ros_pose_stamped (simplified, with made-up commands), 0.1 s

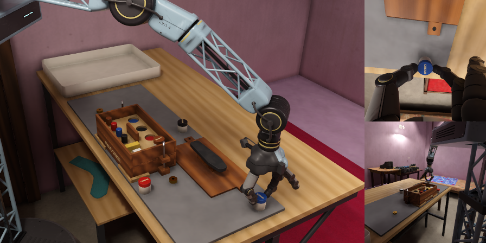R 937 -13 63, -1 0 -100, 70 71 0, 33, tips 0 -29 175, 30 110 169, 0 27 177, -30 116 164. Camera 889 -1025 891, -16 85 -51, 98 20 2
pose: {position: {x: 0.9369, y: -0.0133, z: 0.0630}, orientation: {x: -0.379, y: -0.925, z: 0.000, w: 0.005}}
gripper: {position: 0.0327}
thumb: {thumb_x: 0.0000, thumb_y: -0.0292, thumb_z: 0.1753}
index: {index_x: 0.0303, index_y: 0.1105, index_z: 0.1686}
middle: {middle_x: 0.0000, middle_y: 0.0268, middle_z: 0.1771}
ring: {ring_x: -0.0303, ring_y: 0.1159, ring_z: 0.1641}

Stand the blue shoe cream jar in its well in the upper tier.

pose: {position: {x: 0.9346, y: -0.0117, z: 0.0973}, orientation: {x: -0.365, y: -0.931, z: 0.000, w: 0.005}}
gripper: {position: 0.0177}
thumb: {thumb_x: 0.0000, thumb_y: -0.0181, thumb_z: 0.1725}
index: {index_x: 0.0303, index_y: 0.1095, index_z: 0.1691}
middle: {middle_x: 0.0000, middle_y: 0.0111, middle_z: 0.1731}
ring: {ring_x: -0.0303, ring_y: 0.1079, ring_z: 0.1696}
